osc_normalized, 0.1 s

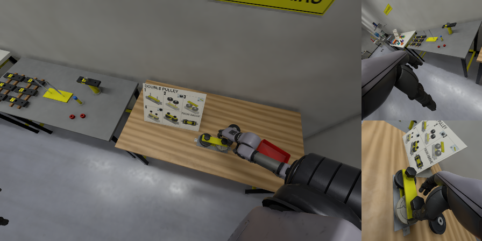R 240 -454 973, -1 0 -100, 100 -9 -1, 51, tips 15 13 124, 23 79 125, 5 79 125, -11 40 66, -27 38 60. L 592 425 1312, 0 0 -100, -100 0 0, 96, tips 15 12 123, 26 -105 124, 5 -106 125, -16 -106 122, -40 -102 103. Base. Camera 205 -43 1883, 32 -30 -90, -69 -73 0

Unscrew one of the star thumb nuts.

[-0.005, 0.002, 0.001, 0.011, 0.004, -0.227, -0.03, 0.000, 0.000, 0.000, 0.000, 0.000, 0.000, 0.000, 0.000, 0.000, 0.000, 0.000, 0.000, 0.000, 0.000, 0.000, 0.000, 0.000, 0.000, 0.000, 0.000, 0.000, -1.00, 0.000, 0.000, 0.000, 0.000, 0.000, 0.000, 0.000, 0.000, 0.000, 0.000, 0.000, 0.000, 0.000, 0.000, 0.000, 0.000, 0.000, 0.000]
